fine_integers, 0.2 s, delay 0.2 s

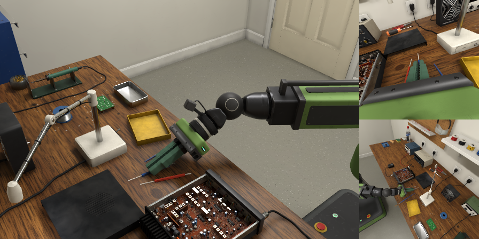R 406 683 17, 12 88 -46, 99 -14 0, 6. Camera -164 1019 669, 64 -47 -60, -59 -80 0
40612,68263,1664,-16817,-14594,-10183,647

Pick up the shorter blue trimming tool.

40634,68244,3659,-16801,-14578,-10202,0
